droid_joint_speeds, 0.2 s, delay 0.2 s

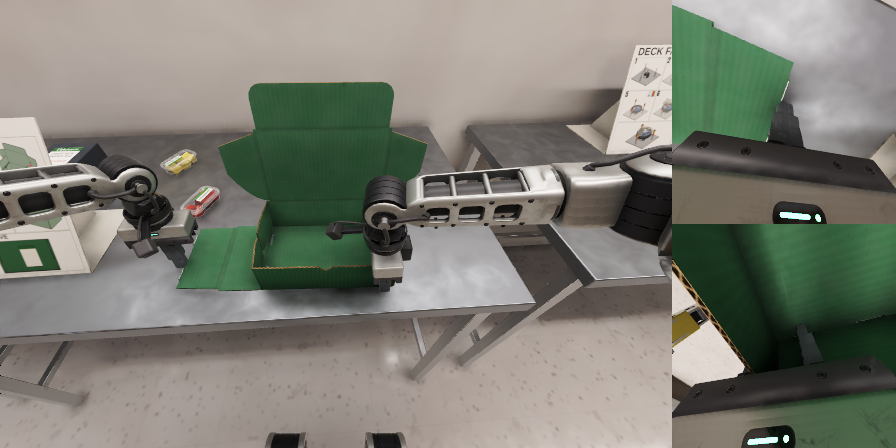R joints 78 27 -102 104 -107 83 -10, 389 -95 15, 2 -12 -99, 100 0 2, 35. L joints 79 59 -102 94 -96 74 -136, 429 330 13, -6 2 -100, -14 99 3, 0. Torso joints 424. Base. Head 0 48. Camera 117 1 476, 67 0 -74, 0 -100 0

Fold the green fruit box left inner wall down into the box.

[0.00, 0.00, 0.00, 0.00, 0.00, 0.00, 0.00, 0.68, -0.04, -0.20, 0.09, -0.53, 0.46, 0.32, -0.63, 1.00, 0.000, 0.000, 0.000, 0.00, 0.00, 0.00]
